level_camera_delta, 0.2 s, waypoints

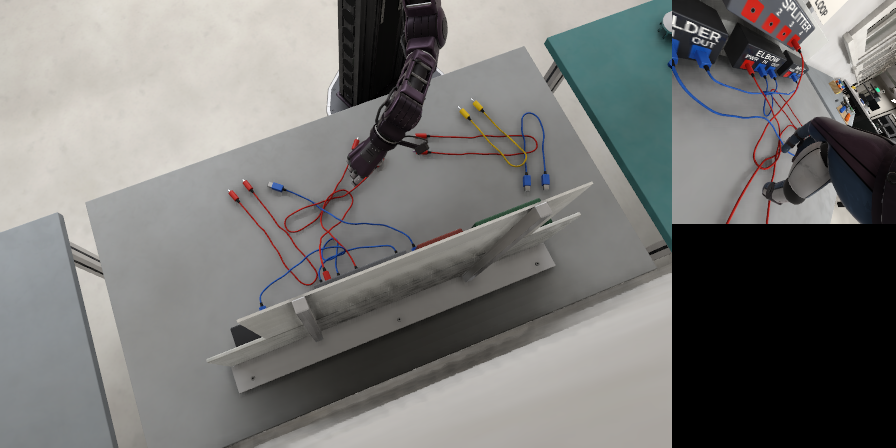R 47 1109 472, -9 99 9, -70 0 -71, 28, tips 13 11 104, 13 67 105, 6 36 63, -8 34 55, -18 33 50. Base. Camera 2058, -2 95 30, 100 2 0

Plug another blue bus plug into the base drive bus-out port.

R435505501514486517500t499500500i500500500m500500500r500500500l500500500 B500500500
